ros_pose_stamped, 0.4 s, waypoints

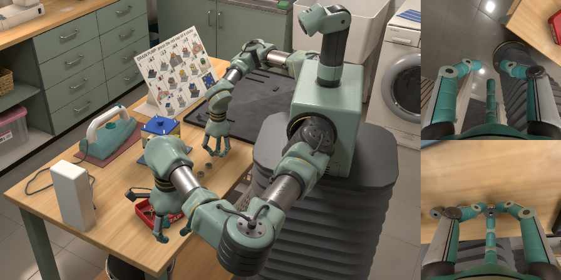R 385 -195 34, 1 0 -100, -80 -60 -1, 20, tips 0 -18 146, 16 9 146, -16 9 146. L 336 403 225, 0 0 -100, 71 -70 0, 37, tips 0 27 146, 23 -13 146, -23 -13 146. Base. Camera 14 1153 1060, 23 -79 -57, -96 -28 0
right_pose: {position: {x: 0.3853, y: -0.1951, z: 0.0344}, orientation: {x: -0.896, y: 0.445, z: -0.005, w: 0.004}}
right_gripper: {position: 0.0201}
right_thumb: {thumb_x: 0.0000, thumb_y: -0.0179, thumb_z: 0.1462}
right_index: {index_x: 0.0159, index_y: 0.0089, index_z: 0.1461}
right_middle: {middle_x: -0.0157, middle_y: 0.0089, middle_z: 0.1458}
left_pose: {position: {x: 0.3359, y: 0.4026, z: 0.2248}, orientation: {x: -0.922, y: -0.387, z: 0.000, w: 0.001}}
left_gripper: {position: 0.0374}
left_thumb: {thumb_x: 0.0000, thumb_y: 0.0269, thumb_z: 0.1462}
left_index: {index_x: 0.0230, index_y: -0.0131, index_z: 0.1463}
left_middle: {middle_x: -0.0233, middle_y: -0.0133, middle_z: 0.1465}
base: {forward: 0.0000, left: 0.0000, turn_left: 0.000}

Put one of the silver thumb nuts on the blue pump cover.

right_pose: {position: {x: 0.4189, y: -0.1950, z: 0.1209}, orientation: {x: -0.979, y: 0.202, z: -0.003, w: -0.001}}
right_gripper: {position: 0.0057}
right_thumb: {thumb_x: 0.0000, thumb_y: -0.0078, thumb_z: 0.1413}
right_index: {index_x: 0.0023, index_y: 0.0011, index_z: 0.1391}
right_middle: {middle_x: -0.0037, middle_y: 0.0019, middle_z: 0.1392}
left_pose: {position: {x: 0.3361, y: 0.4028, z: 0.2248}, orientation: {x: -0.921, y: -0.390, z: 0.001, w: -0.002}}
left_thumb: {thumb_x: 0.0000, thumb_y: 0.0263, thumb_z: 0.1462}
left_index: {index_x: 0.0230, index_y: -0.0132, index_z: 0.1462}
left_middle: {middle_x: -0.0233, middle_y: -0.0127, middle_z: 0.1464}
base: {forward: -0.0001, left: 0.0000, turn_left: 0.000}
